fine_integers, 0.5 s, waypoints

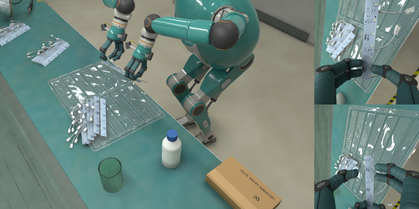R 573 101 125, 46 18 -87, -73 -48 -49, 33, tips 0 -25 130, 12 24 130, -12 24 130. L 512 222 91, 46 15 -87, -74 -47 -48, 16, tips 0 17 128, 12 -16 130, -12 -16 130. Camera 828 1095 861, -31 -64 -70, -90 44 0
57267,10080,12515,-23620,13214,-4637,3273,0,-2546,12979,1152,2438,13042,-1152,2438,13042,51211,22191,9149,-23680,13464,-4774,1609,0,1720,12844,1152,-1577,13019,-1151,-1621,12999

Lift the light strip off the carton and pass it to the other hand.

57390,9680,11791,-23546,13435,-4487,2951,0,-2246,12829,1152,2238,12992,-1151,2238,12992,51172,22257,9099,-23687,13481,-4795,1230,0,1512,12742,1152,-1419,12930,-1151,-1504,12922
